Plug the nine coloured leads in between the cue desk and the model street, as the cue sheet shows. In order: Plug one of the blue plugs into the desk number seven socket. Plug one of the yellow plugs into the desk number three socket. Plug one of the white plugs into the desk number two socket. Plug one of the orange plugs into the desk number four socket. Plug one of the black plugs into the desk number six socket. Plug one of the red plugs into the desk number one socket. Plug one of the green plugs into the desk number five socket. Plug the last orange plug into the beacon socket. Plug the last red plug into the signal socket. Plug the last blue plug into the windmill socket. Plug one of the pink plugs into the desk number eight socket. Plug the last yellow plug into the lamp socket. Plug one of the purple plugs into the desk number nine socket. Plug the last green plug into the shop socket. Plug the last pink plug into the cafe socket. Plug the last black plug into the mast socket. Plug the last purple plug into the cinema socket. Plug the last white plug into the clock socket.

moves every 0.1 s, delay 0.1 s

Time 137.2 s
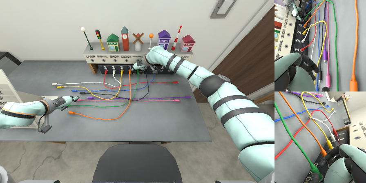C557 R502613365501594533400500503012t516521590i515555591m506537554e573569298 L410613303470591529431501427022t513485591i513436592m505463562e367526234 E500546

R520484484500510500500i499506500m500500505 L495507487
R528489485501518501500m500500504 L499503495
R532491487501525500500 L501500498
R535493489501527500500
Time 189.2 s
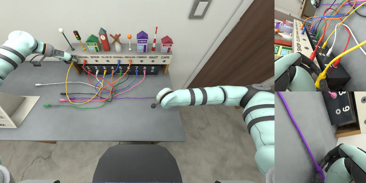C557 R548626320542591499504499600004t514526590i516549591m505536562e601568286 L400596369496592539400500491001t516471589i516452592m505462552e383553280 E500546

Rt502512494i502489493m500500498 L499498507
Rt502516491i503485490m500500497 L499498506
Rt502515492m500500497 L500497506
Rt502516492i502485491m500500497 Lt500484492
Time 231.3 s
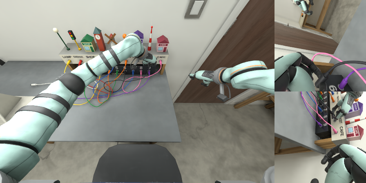C557 R579594325530590530430500571023t513515590i513564591m505537562e629531243 L519595356499592540400500498003t512474591i516455592m506462553e436569302 E500546

L502503459499508500500t504487494i503512493
L503506459499508500500t504485493i503513492
L504510460499509500500t504484491i503514490
L504513462499509500500t504482490i504515489
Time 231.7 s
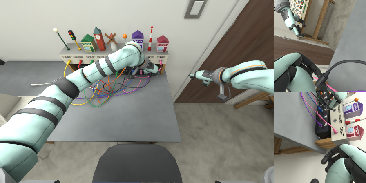C557 R579594325530590530430500571023t513515590i513564591m505537562e629531243 L520597339504592539401500510003t513474591i516455592m506462553e430573300 E500546

L503515463499509500500
L503520465499509500500t504483491
L503525469499509500500e500521489
L503529474499510500500t503486493i503513491e501523488
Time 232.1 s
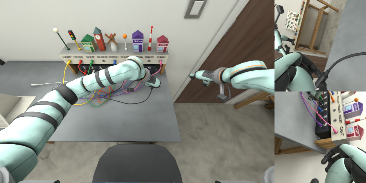C557 R579594325530590530430500571023t513515590i513564591m505537562e629531244 L522605323509592538403500523003t513473590i516455592m506462553e427579297 E500546

L501532480499510501500t503490496i502509495e500521488
L500532486499510500500t502492497i501508496
L500529491500509500500
L500520496500506500500t502491496
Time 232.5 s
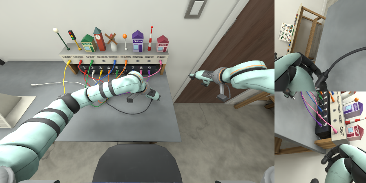C557 R579594325530590530430500571023t513515590i513564591m505537562e629531244 L523619314514593535407500538003t514474591i516455592m506462553e427589291 E500546

L499511498500504500500
L499505499
hold
Lt502490496i502509495
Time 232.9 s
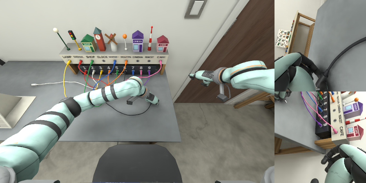C557 R579594325530590530430500571023t513515590i513564591m505537562e629531244 L523626313517593534410500544003t514474591i516455592m506462553e427591289 E500546

Lt502489495i502510494
Lt503486493i503512492
Lt503485492i503513491
Lt501492497i501507496
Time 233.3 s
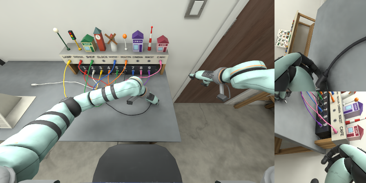C557 R579594325530590530430500571023t513515590i513564591m505537562e629531244 L523626313517593534410500544003t514474590i516455592m506462553e427591290 E500546

L499498499t500500501i500500501
Lt500501500i500499500
Lt500502500i500498500
Lt500502499i500498499
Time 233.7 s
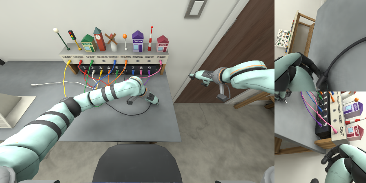C557 R579594325530590530430500571023t513515590i513564591m505537562e629531244 L523625313517593534410500544005t514475591i515453592m506462553e427591290 E500546

Lt500503500i500498500
Lt499508500i498488499m500501504
Lt499511500i498484499m500502506
Lt499512501i498482499m500502506
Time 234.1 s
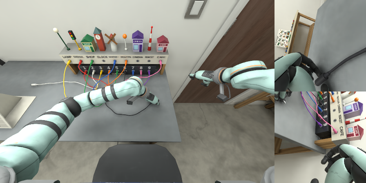C557 R579594325530590530430500571023t513515590i513564591m505537562e629531244 L523626313517593534410500544014t513481591i515446592m506463554e427591290 E500546

Lt499507500i499489500m500500505
Lt499502499m500499504
Lt500500499i500499500
hold
